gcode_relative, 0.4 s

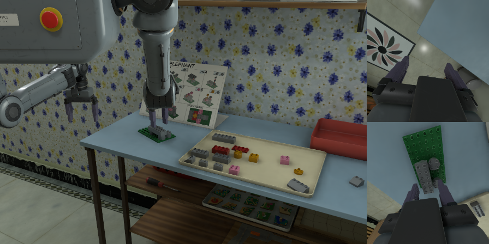R 548 -166 74, 0 0 -100, 66 -75 0, 50. L 446 126 131, 0 0 -100, 0 -100 0, 94. Base. Camera -779 -378 626, 92 7 -38, 8 -100 -1

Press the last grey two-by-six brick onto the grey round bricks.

T1 G91 G1 X-17.4 Y-70.1 Z7.5 A-0.1 B-0.2 C-18.2 S94.0
